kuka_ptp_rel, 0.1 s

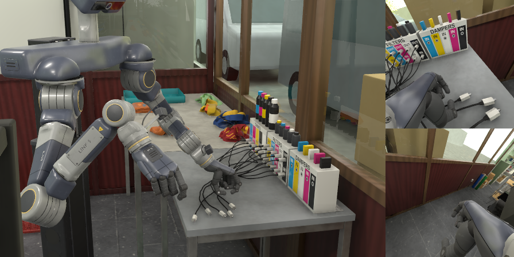R joints 65 45 -56 124 35 -102 50, 447 -269 234, 11 24 -97, 91 -42 0, 36, tips 15 12 111, 15 82 113, 7 44 74, -10 40 66, -21 39 60. L joints 79 42 -121 113 -5 -74 109, 437 202 31, 27 -26 -93, -70 -72 0, 7, tips 18 -31 106, 18 -63 108, 7 -44 74, -10 -40 66, -21 -40 59. Torso joints 607. Base. Camera 896 -1173 692, -38 88 -28, 92 40 0

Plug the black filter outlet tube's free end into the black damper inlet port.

R: GRIP(36.0)
L: PTP_REL {A1 0.15, A2 0.03, A3 -0.20, A4 0.00, A5 -0.08, A6 0.10, A7 0.08}
L: GRIP(6.9)
